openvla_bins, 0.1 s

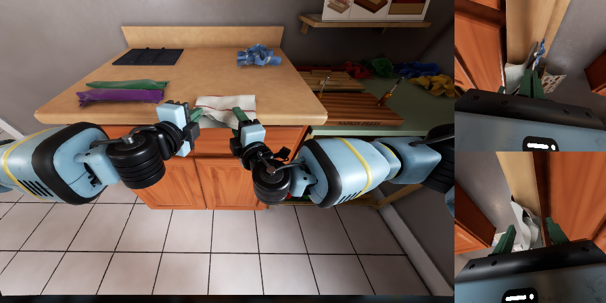R 27 -85 434, -28 -70 66, 0 69 73, 62. L -78 -103 407, 32 -57 76, 1 -80 -60, 2. Base. Head 0 49. Camera 1157, 0 -66 -75

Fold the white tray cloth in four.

128 127 127 126 129 129 105 128 128 128 128 128 128 1 128 128 128 128 128
